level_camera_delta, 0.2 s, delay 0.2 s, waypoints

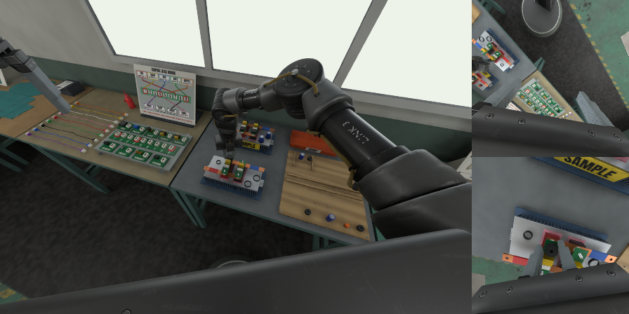R -30 587 465, 0 100 0, 98 0 22, 29. L -366 170 227, 0 100 0, -94 0 -35, 110. Base. Camera 1532, 0 79 61, 100 0 0

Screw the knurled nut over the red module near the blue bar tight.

R502500500500533501488 L499500500 B500500500
